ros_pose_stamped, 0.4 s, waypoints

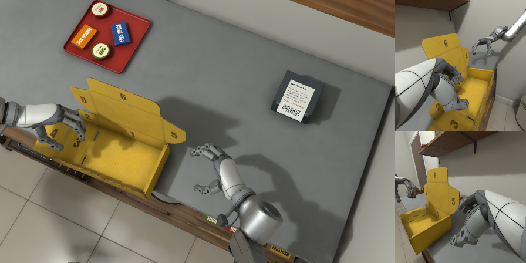R 623 -286 134, -6 71 -70, 85 40 34, 73, tips 11 6 134, 25 96 135, 6 96 135, -11 97 131. L 555 54 150, -11 -49 -86, -74 62 -26, 49, tips 13 -18 134, 25 -83 135, 7 -83 136, -11 -84 131. Base. Camera 327 -431 1253, 33 16 -93, 42 -91 -1
right_pose: {position: {x: 0.6232, y: -0.2856, z: 0.1338}, orientation: {x: -0.442, y: -0.809, z: -0.324, w: 0.212}}
right_gripper: {position: 0.0731}
right_thumb: {thumb_x: 0.0113, thumb_y: 0.0063, thumb_z: 0.1342}
right_index: {index_x: 0.0249, index_y: 0.0956, index_z: 0.1354}
right_middle: {middle_x: 0.0064, middle_y: 0.0958, middle_z: 0.1353}
right_ring: {ring_x: -0.0112, ring_y: 0.0967, ring_z: 0.1312}
left_pose: {position: {x: 0.5551, y: 0.0536, z: 0.1500}, orientation: {x: 0.382, y: -0.886, z: 0.212, w: 0.153}}
left_gripper: {position: 0.0488}
left_thumb: {thumb_x: 0.0133, thumb_y: -0.0182, thumb_z: 0.1341}
left_index: {index_x: 0.0251, index_y: -0.0832, index_z: 0.1353}
left_middle: {middle_x: 0.0069, middle_y: -0.0833, middle_z: 0.1355}
left_ring: {ring_x: -0.0112, ring_y: -0.0842, ring_z: 0.1313}
base: {forward: 0.0000, left: 0.0000, turn_left: 0.000}

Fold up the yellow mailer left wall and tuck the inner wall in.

right_pose: {position: {x: 0.5973, y: -0.2750, z: 0.1441}, orientation: {x: -0.243, y: -0.914, z: -0.305, w: 0.114}}
right_gripper: {position: 0.0740}
right_thumb: {thumb_x: 0.0115, thumb_y: 0.0062, thumb_z: 0.1342}
right_index: {index_x: 0.0248, index_y: 0.0958, index_z: 0.1354}
right_middle: {middle_x: 0.0063, middle_y: 0.0959, middle_z: 0.1353}
left_pose: {position: {x: 0.5432, y: 0.0917, z: 0.1444}, orientation: {x: 0.566, y: -0.750, z: 0.254, w: 0.230}}
left_thumb: {thumb_x: 0.0127, thumb_y: -0.0183, thumb_z: 0.1341}
left_ring: {ring_x: -0.0111, ring_y: -0.0846, ring_z: 0.1312}
